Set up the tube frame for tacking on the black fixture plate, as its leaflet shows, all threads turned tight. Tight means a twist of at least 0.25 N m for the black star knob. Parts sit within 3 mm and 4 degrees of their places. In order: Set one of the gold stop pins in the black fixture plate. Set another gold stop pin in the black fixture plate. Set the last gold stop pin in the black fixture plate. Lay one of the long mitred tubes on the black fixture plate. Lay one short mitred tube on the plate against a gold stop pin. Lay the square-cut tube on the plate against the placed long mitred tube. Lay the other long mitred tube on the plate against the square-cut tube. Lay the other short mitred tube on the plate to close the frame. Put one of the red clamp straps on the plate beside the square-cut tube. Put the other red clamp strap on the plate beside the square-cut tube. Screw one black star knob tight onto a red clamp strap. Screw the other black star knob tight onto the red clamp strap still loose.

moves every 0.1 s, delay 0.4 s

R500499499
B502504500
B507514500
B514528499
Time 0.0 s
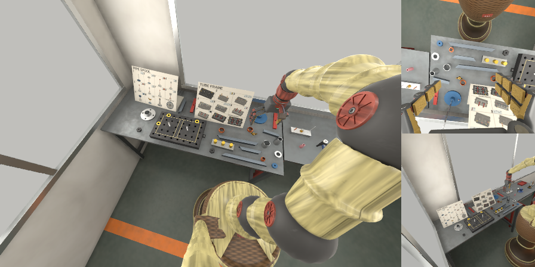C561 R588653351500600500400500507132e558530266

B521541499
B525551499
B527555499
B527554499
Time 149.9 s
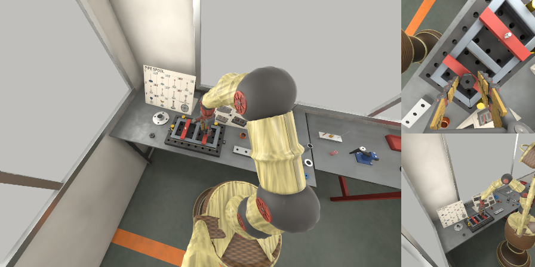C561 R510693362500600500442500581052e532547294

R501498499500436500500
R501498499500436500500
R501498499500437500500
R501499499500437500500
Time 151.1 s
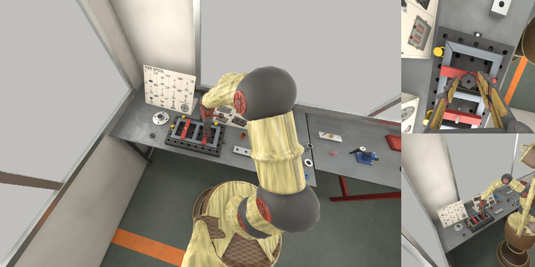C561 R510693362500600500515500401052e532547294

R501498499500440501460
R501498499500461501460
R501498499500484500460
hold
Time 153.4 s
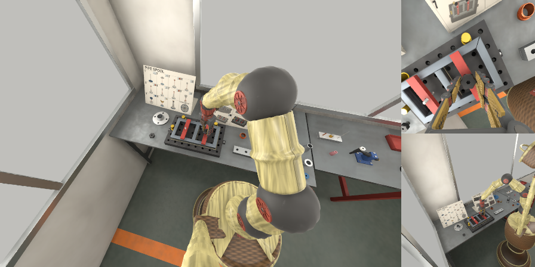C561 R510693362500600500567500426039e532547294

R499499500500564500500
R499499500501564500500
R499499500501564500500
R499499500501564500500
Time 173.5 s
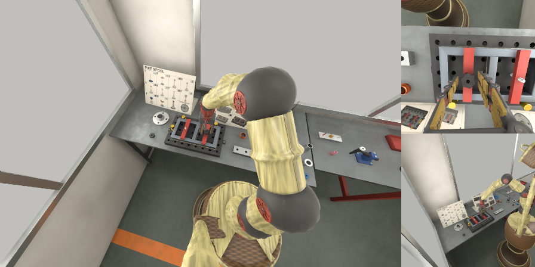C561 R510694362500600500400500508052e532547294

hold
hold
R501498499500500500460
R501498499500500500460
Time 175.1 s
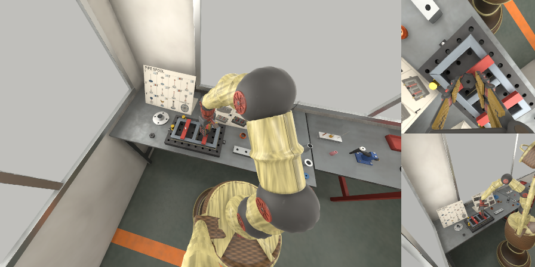C561 R511694362500600500419500441039e532547294

R500499499501551500500
R500499499501551500500
R500499499500551500500
R500499499500551500500
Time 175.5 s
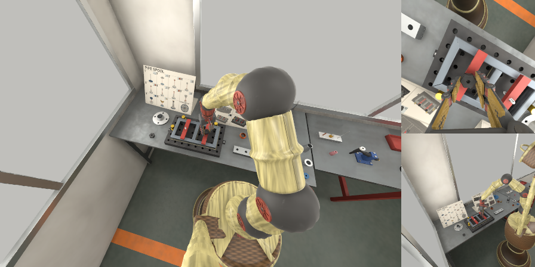C561 R510694362500600500402500481039e532548294

R500499499500551500500
R500499499500550499500
R500499500500547499500
R500499500500544500500
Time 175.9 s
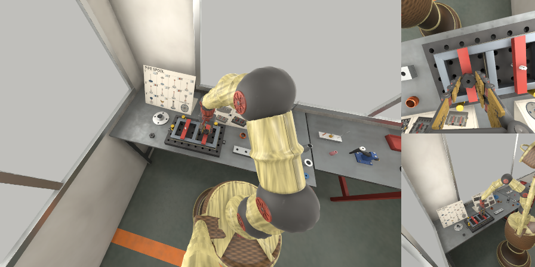C561 R510694362500600500413500549039e532548294

R500499500500539500500
R500499500500534500500
R500499500500527500500
R500499500501521500500
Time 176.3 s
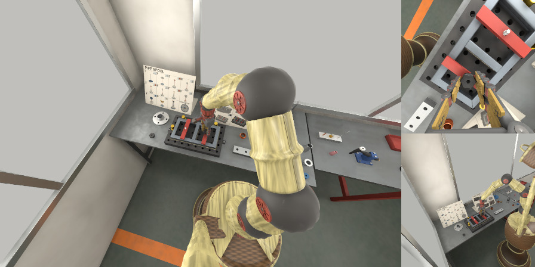C561 R510694362500600500464500593039e532548295

R500499500501513500500
hold
hold
R501498500
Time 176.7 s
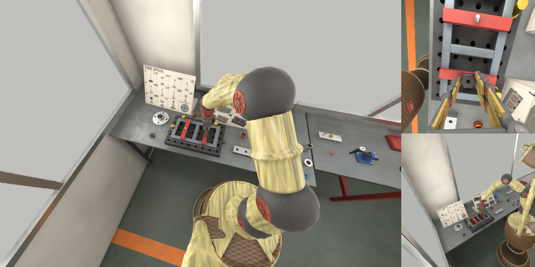C561 R510694362500600500511500599039e532548295

hold
R501498500500505500500
R501498500500512500500
R501498500500514500500
hold
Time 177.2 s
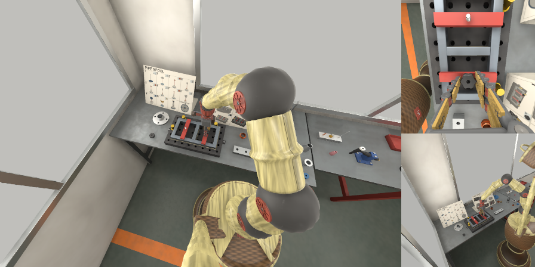C561 R510694362500600500521500598039e532548295

hold
hold
R501498500501508500500
R501498500501513500500
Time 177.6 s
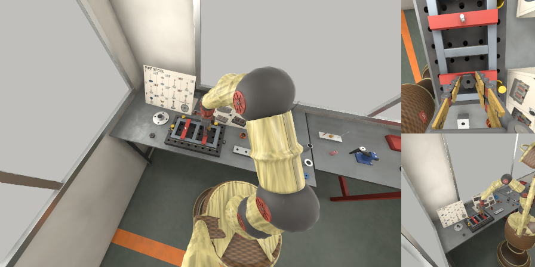C561 R510694362501600500532500595040e532548295

R502498499500511500500
R502498499
R503498499500502500500
hold
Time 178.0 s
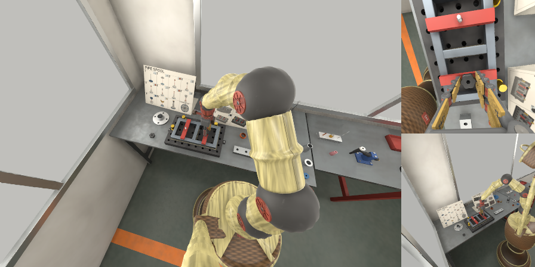C561 R510694362500600500537500593039e532548294

hold
R502498499500510500500
R502498499500518500500
R502498499500515500500
hold
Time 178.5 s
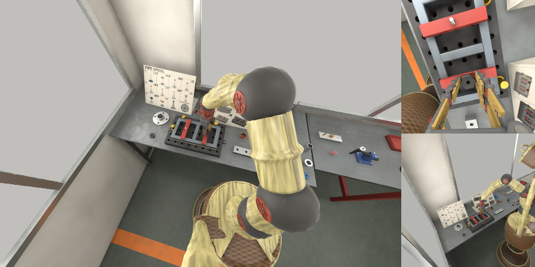C561 R510694362500600500545500589039e532548294

hold
hold
R501497499500502500516
hold
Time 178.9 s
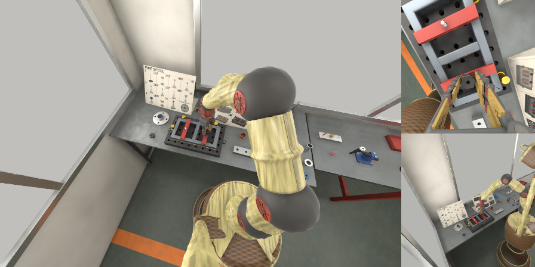C561 R510694362500600500558500582039e532548294

hold
hold
hold
R500499499
hold
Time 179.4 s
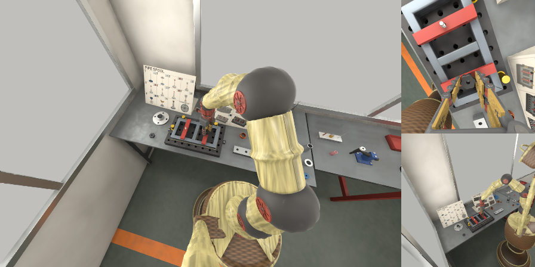C561 R510694362500600500559500581039e532548294

hold
hold
R500492499500499500505
R498484501500497500500
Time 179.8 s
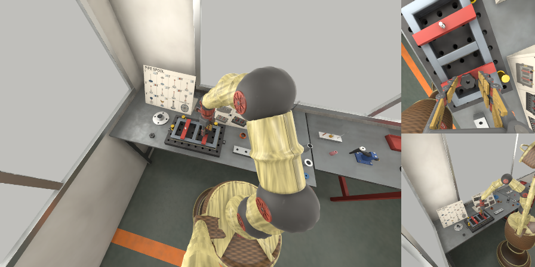C561 R510693362500600500560500580055e532548294

R489474506500490500500
R478470511500481500500
R461477519500470500500
R447487524500462500500
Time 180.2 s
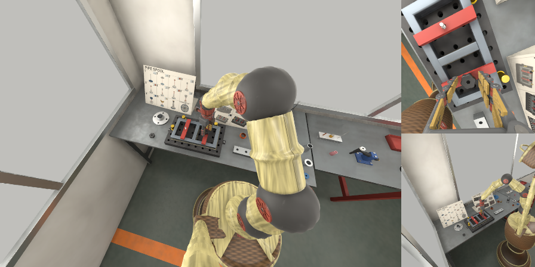C561 R510692362500600500559500581055e532547294

R440496520500457500500
R439498512500455501500
R442499502500454501500
R444497499500455501500
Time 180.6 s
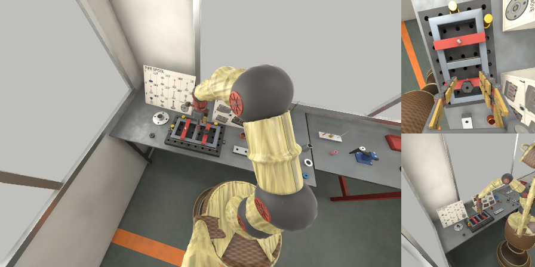C561 R498683369500600500531500595060e529546293

R446498496500455501500
R446499496500455501500
R446499494500454501500
R445499493500454501500
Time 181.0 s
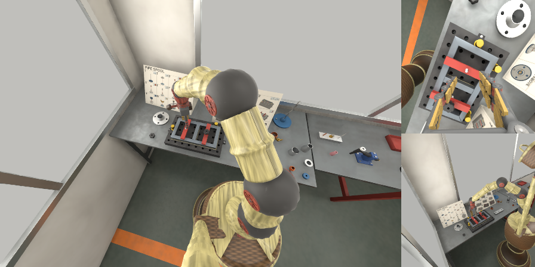C561 R474682373501600500469500595060e518551298

R445500492500455501500
R444503491500455501500
R442509491499455501500
R441515492499455501500
